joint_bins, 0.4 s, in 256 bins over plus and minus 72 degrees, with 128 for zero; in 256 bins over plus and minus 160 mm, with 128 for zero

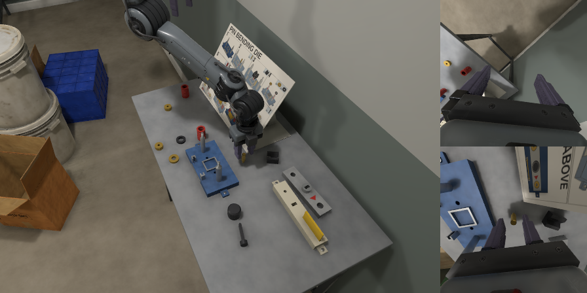R joints 10 -1 28 57 13 -65 25, 402 -406 58, 0 0 -100, 90 43 0, 37. L joints -50 10 -7 134 -3 -84 -13, 150 220 255, 0 0 -100, 48 88 0, 94. Torso joints 771. Base. Camera 337 -1031 818, -2 65 -76, 100 2 -1

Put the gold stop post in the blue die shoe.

130 129 129 121 127 133 129 55 128 128 128 128 128 128 128 255 128 128 128 128
